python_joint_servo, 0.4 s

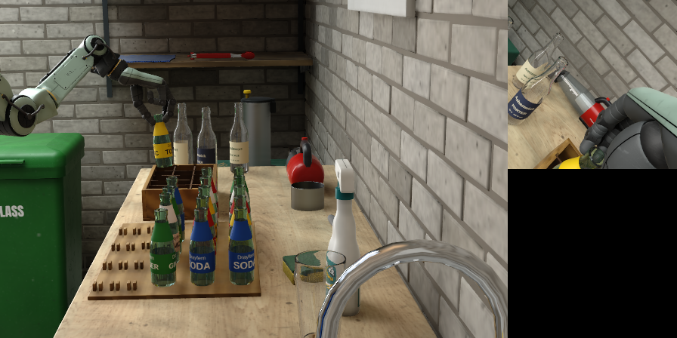R joints 11 37 82 -38 -84 33, 748 -265 1124, 1 -27 -96, 56 -80 23, 16, tips 20 39 148, 31 74 150, 8 74 150, -13 51 68. Torso joints 770. Base. Camera -1303 -1178 1466, 93 29 -22, 29 -96 -1
arm.servo_j([0.198, 0.652, 1.436, -0.663, -1.471, 0.580])
arm.gripper.move(0.016)
arm.move_thumb(0.020, 0.039, 0.148)
arm.move_index(0.031, 0.074, 0.150)
arm.move_middle(0.008, 0.074, 0.150)
arm.move_ring(-0.013, 0.051, 0.068)
torso.move(0.770)
base.move(0.000, 0.000, 0.000)

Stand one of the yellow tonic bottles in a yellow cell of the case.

arm.servo_j([0.195, 0.630, 1.420, -0.668, -1.437, 0.611])
arm.gripper.move(0.002)
arm.move_thumb(0.021, 0.058, 0.142)
arm.move_index(0.029, 0.064, 0.147)
arm.move_middle(0.008, 0.066, 0.146)
